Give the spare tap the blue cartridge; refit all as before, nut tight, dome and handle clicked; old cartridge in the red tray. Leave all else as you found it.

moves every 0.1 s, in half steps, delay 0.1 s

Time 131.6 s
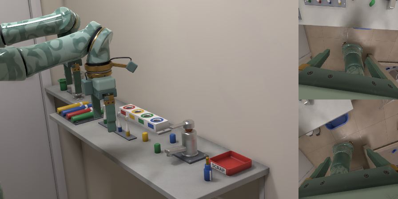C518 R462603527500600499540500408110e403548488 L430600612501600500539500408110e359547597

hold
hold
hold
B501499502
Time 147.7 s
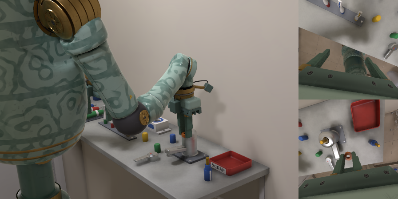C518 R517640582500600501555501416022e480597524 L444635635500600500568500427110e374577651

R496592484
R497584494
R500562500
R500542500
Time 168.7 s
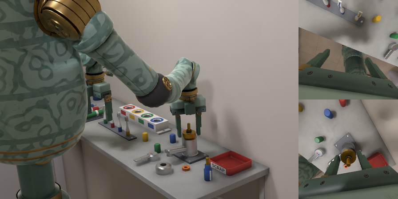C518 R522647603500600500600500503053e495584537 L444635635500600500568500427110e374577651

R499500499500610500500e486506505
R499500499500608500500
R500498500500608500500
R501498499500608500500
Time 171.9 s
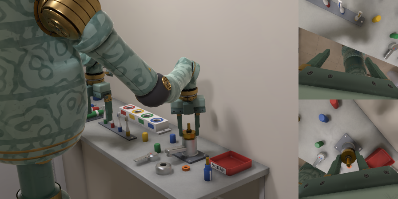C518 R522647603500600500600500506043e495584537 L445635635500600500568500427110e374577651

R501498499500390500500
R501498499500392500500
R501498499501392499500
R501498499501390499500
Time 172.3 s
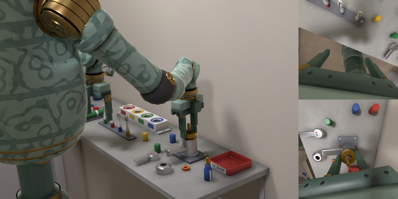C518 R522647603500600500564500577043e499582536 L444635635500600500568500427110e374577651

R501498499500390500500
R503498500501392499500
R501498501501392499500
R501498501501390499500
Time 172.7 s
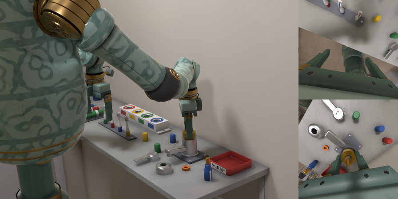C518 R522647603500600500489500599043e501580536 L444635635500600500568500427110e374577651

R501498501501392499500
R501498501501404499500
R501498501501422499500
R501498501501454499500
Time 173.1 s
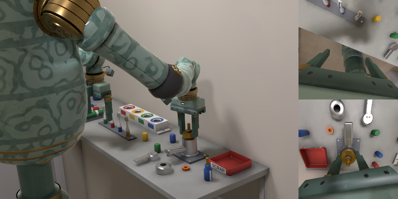C518 R522647603500600499423500563043e504578535 L445635635500600500568500427110e374577651

hold
hold
hold
R500498503501500499510
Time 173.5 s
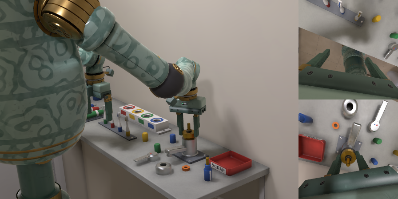C518 R522647603500600499411500546043e504578535 L444635635500600500568500427110e374577651

R500498503501502499500
R500498503501532499500
R500500500500566500500
R500500500501590501500
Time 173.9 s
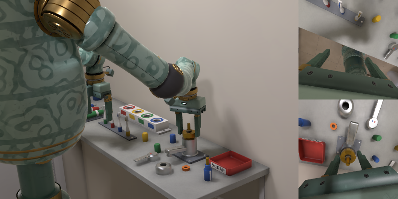C518 R522646603500600500420500559053e504578535 L445635635500600500568500427110e374577651

R500500500500602500500
R499500499500608500500
R499500499500610500500
R500498500500608500500
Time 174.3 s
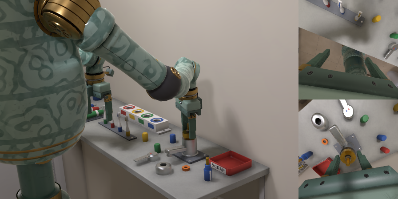C518 R522647603500600500483500598053e502579535 L445635635500600500568500427110e374577651

R500498500500608500500
R499500499500608500500
R499500499500610500500
R500500500500610500500
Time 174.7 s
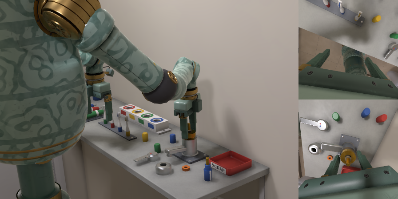C518 R522646603500600500559500581053e499581536 L445635635500600500568500427110e374577651

R500500500501608501500
R500498497501608501500
R499498499499608501500
R499500501499610501500
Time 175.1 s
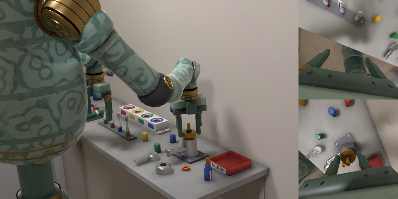C518 R522646603500600500599500513053e496583536 L445635635500600500568500427110e374577651

R500500500500610500500e487506507
R499500499500608500500
R500498497500608500500
R500498500500610500500
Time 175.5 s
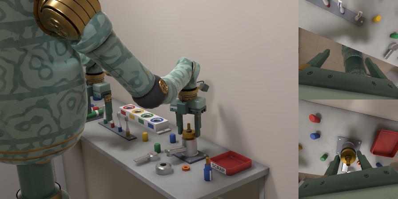C518 R522647603500600500578500437053e493585538 L445635635500600500568500427110e374577651

R500498500500608500500
R499500499500608500500
R500500497500608500500
R500500500500610500500e481504512
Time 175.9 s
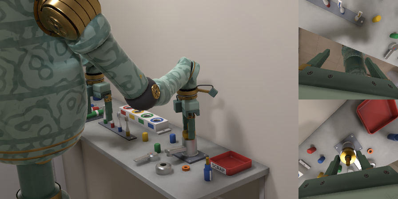C518 R522646603500600500508500400053e487587540 L445635635500600500568500427110e374577651

R500500500500608500500
R499500499500596500500
R497498500500578500500
R500498500500544500500
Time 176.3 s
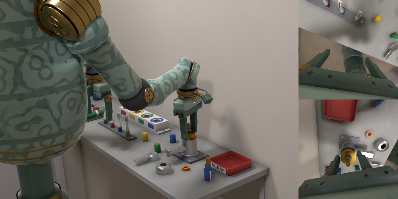C518 R522647603500600500438500422053e483588543 L445635635500600500568500427110e374577651

R501500499500514500500
hold
hold
R497498500500500500483
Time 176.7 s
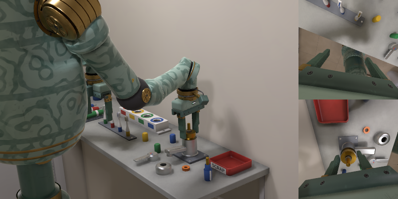C518 R523647603500600500428500430053e481587544 L445635635500600500568500427110e374577651

hold
hold
hold
R500498500500494500500
R500498500500468500490
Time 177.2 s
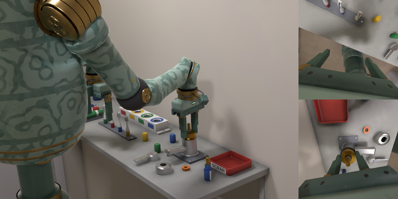C518 R522646603500600500428500430043e481588544 L445635635500600500568500427110e374577651

R499498501500438500500
R499498501500414500500
R497498500500398500500e528498483
R497498500501392499500
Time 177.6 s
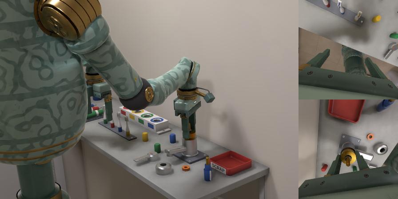C518 R522646603500600500462500408043e484587542 L445635635500600500568500427110e374577651

R497498500501390499500
R497498500501392499500
R497498500500392500500
R497498500500392500500
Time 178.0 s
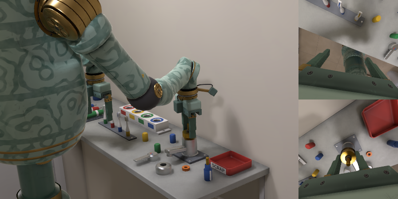C518 R522646603500600500540500409043e489586539 L445635635500600500568500427110e374577651

R497498500500392500500
R499498499500390500500
R499498499500390500500
R499498499500392500500
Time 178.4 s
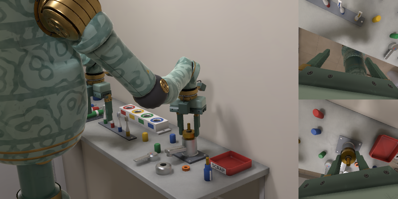C518 R522646603500600500594500466043e494585538 L445635635500600500568500427110e374577651

R499498499501392499500
R499498499501390499500
R499498499500390500500
R500498500500392497500
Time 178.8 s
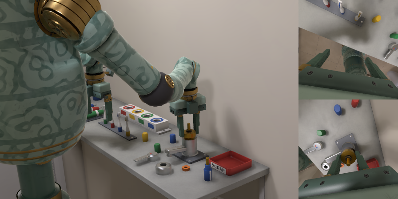C518 R522646603500600500589500545043e497583536 L445635635500600500568500427110e374577651

R501498499500392497500
R501498499501392499500
R500498500501392499500
R501498501501390499500
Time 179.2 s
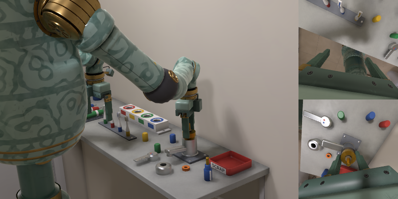C518 R522646603499600500529501596043e500581536 L444635635500600500568500427110e374577651

R500498500501390499500
R500498500501392499500
R501498501500394500500
R501496501500404500500
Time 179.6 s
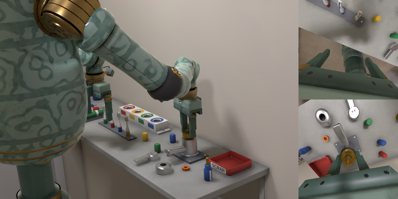C518 R522646603500600500451500587043e503579535 L445635635500600500568500427110e374577651

R501492501501422499500
R500494503501454499500
hold
R500498500500498500500
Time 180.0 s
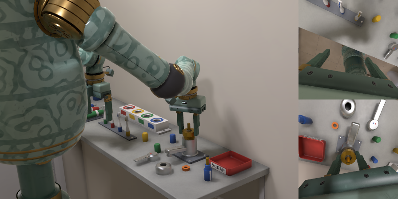C518 R522646603500600500412500547043e505578535 L445635635500600500568500427110e374577651

hold
R500494500
R500478500
R500458500
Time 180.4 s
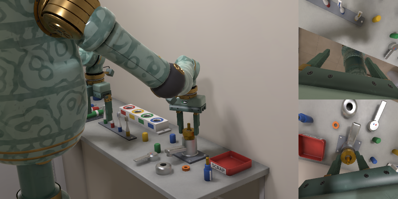C518 R522645603500600500411500546043e505577535 L445635635500600500568500427110e374577651

R500444500
R499440496500506500500
R496454484500534500500
R496470471499564501500
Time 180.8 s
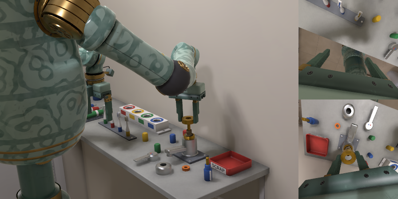C518 R522633603501600500414500551043e508575533 L445635635500600500568500427110e374577651

R493488463499586501500
R490500460501596501500
R491506457501602501500
R491508457500604503500
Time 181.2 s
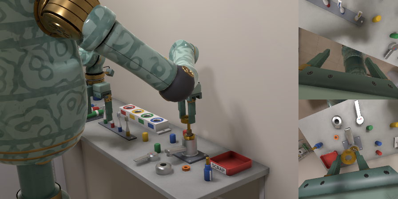C518 R520631595500600501462499592043e510577525 L445635635500600500568500427110e374577651

R492506459499604501500
R492506459499602501500
R491506457499602501500
R491506457500604500500
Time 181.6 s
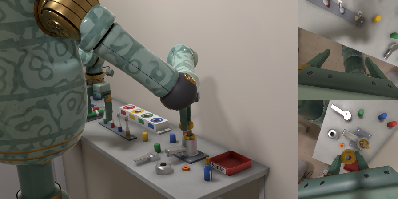C518 R519633586500600500536500593043e510579516 L445635635500600500568500427110e374577651

R491506457500604500500e493510457
R491506457501604501500e492510459
R491506457500602503500e492508459
R492506459500602503500
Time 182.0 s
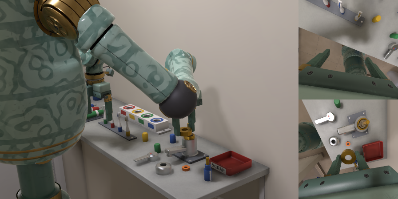C518 R517634577500600500591500541043e510581506 L445635635500600500568500427110e374577651

R492508459500604500500
R491510457500604500500
R491518457501602501500
R490528460500600503500e479514462
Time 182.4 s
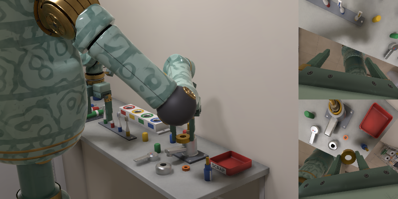C518 R515636567500600500594500467043e508582497 L445635635500600500568500427110e374577651

R490552463499592501500
R491574470500578500500
R497588481500546500500
R499588493
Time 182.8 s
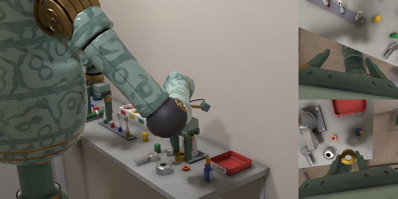C518 R513649560500600500557500418043e502586490 L445635635500600500568500427110e374577651

R497570500
R499548501
R499530501
R500520500
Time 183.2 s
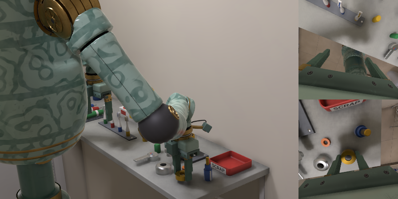C518 R513663560500600500555500417043e497590492 L445635635500600500568500427110e374577651

R500512500
hold
hold
R500500500500502500515
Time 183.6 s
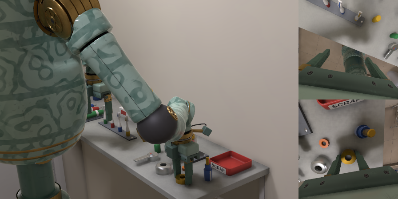C518 R513665560500600500555500417043e497591493 L444635635500600500568500427110e374577651

hold
hold
hold
R499496499
R499476499
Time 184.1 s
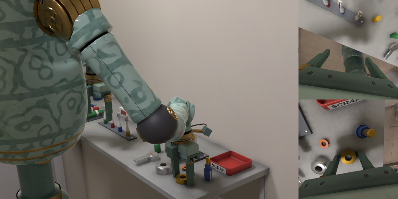C518 R513665560500600500555500416058e497591493 L445635635500600500568500427110e374577651

R500454500
R501428501
R501410501
R505406517
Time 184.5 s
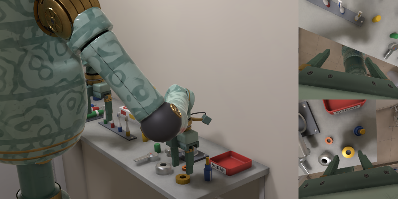C518 R513653560500600500555500416058e499589491 L445635635500600500568500427110e374577651

R508412536500500500495
R511430563
R516452583500498500496
R520472596
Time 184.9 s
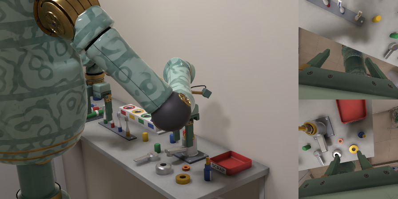C518 R515637570500600500555500416049e505585497 L444635635500600500568500427110e374577651

R520482599500500500496
R520486599
R518490597500500500497
R516502586
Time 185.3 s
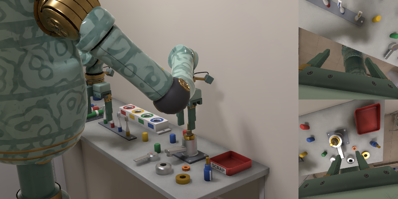C518 R520633591500600500555500416042e506583518 L445635635500600500568500427110e374577651

R513518567
R507540537
R504552513
R500548500
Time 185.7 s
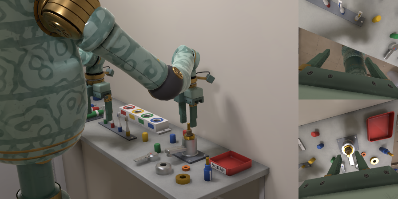C518 R522639603499600499555500416042e503579534 L445635635500600500568500427110e374577651

R500536497
R499518499
R500506500
hold
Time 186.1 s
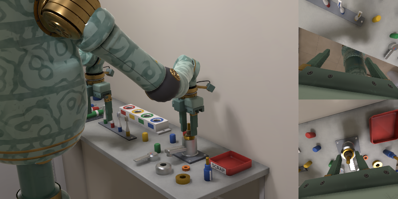C518 R522645603500600500555500416042e501580535 L445635635500600500568500427110e374577651

hold
R499498499500500500460
R499500499500500500460
R499500499500500500460
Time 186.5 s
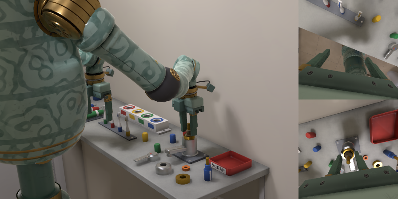C518 R522645603500600500555500416024e501580535 L445635635500600500568500427110e374577651

hold
R500498500
R500488500
R500474500
R500462500
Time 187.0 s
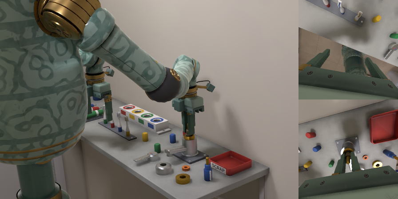C518 R522644603500600500555500416016e501580535 L445635635500600500568500427110e374577651

R500458500
R500460500
R500452500
R504448496
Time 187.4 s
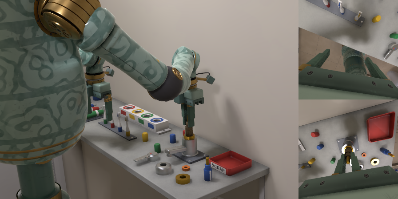C518 R522637603500600500555500416016e503579534 L445635635500600500568500427110e374577651

R512452486
R536484465
R559504446
R572512434
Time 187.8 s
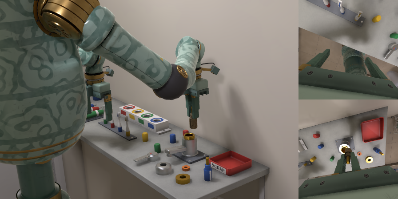C518 R528630598500600500555500416016e506578531 L444635635500600500568500427110e374577651

R578510431
R575518431
R569526437
R553544451
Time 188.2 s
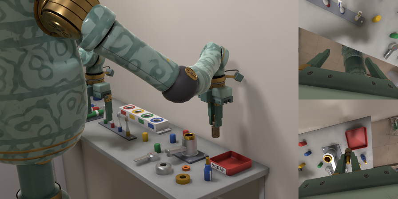C518 R544633584500600500555500416016e512576521 L445635635500600500568500427110e374577651

R535556468
R516556485
R504544496
R499524501
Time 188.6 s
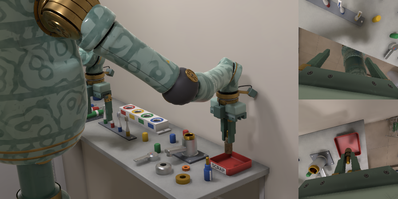C518 R551644578500600500555500416016e512577519 L445635635500600500568500427110e374577651

hold
hold
hold
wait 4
R500514500
